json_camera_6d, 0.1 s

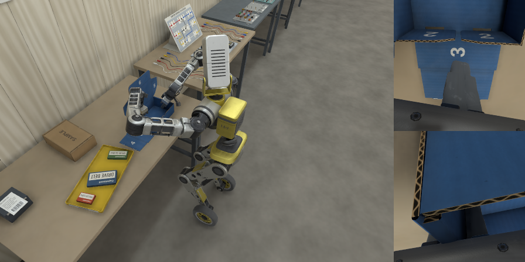R -236 -175 1796, -44 48 76, -43 63 -65, 13. L -345 -67 1559, -4 69 72, 79 46 -40, 0. Base. Camera 1199, 3 -70 -72
{"right": {"position": [-0.236, -0.175, 1.796], "rotation": [0.789, 0.611, 0.067, -0.431, 0.628, -0.647], "gripper": 0.013}, "left": {"position": [-0.345, -0.067, 1.559], "rotation": [0.607, -0.559, 0.565, 0.794, 0.459, -0.398], "gripper": 0.000}, "base": [0.000, 0.000, 0.000]}

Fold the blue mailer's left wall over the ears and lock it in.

{"right": {"position": [-0.238, -0.169, 1.805], "rotation": [0.778, 0.622, 0.086, -0.435, 0.632, -0.641], "gripper": 0.013}, "left": {"position": [-0.356, -0.051, 1.539], "rotation": [0.802, -0.413, 0.431, 0.596, 0.587, -0.548], "gripper": 0.000}, "base": [0.000, 0.000, 0.000]}
